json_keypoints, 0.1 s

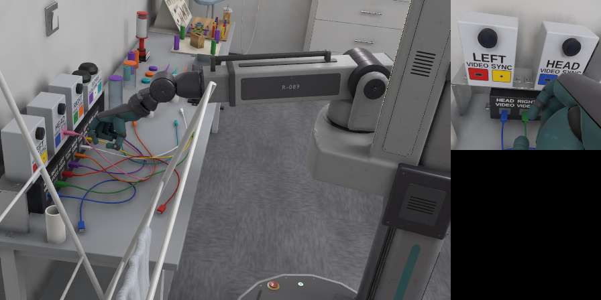R 658 297 189, 7 49 -87, 99 -13 0, 9, tips 18 28 104, 18 68 106, 6 36 86, -9 31 79, -18 32 70. Base. Camera 51 1366 874, 22 -85 -48, -95 -30 10
{"arm": {"points": [649.9, 238.1, 293.2, 643.4, 298.7, 188.7, 672.4, 294.9, 188.9], "thumb": [18.0, 27.7, 104.3], "index": [17.7, 68.2, 105.6], "middle": [5.9, 35.8, 86.1], "ring": [-8.6, 31.3, 78.5], "little": [-17.9, 32.3, 70.1]}, "base": [0.0, 0.0, 0.000]}

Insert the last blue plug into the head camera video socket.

{"arm": {"points": [646.0, 249.3, 292.1, 629.6, 307.8, 187.6, 659.0, 308.9, 187.7], "index": [17.5, 67.9, 105.5], "middle": [5.8, 36.0, 86.4], "ring": [-8.6, 30.9, 78.0], "little": [-17.2, 32.1, 70.0]}}
